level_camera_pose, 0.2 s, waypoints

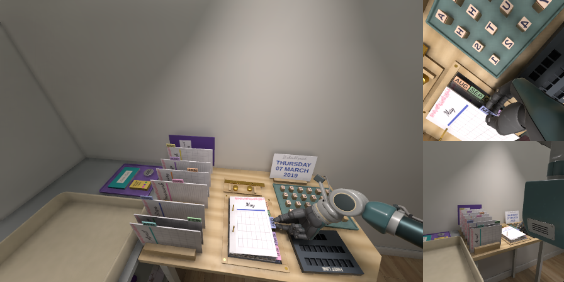R 240 524 270, -91 39 12, 39 92 0, 8, tips 14 37 124, 24 60 125, 6 59 126, -10 42 57, -22 41 51. Base. Camera 581, 0 55 84, 100 0 0
R560631317409539512539592500008t500500500i500500500m500500500r500500500l500500500 B500500500

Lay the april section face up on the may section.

R563629317408538512539592500016t501495500i500503500m500502500r500497504l500498506
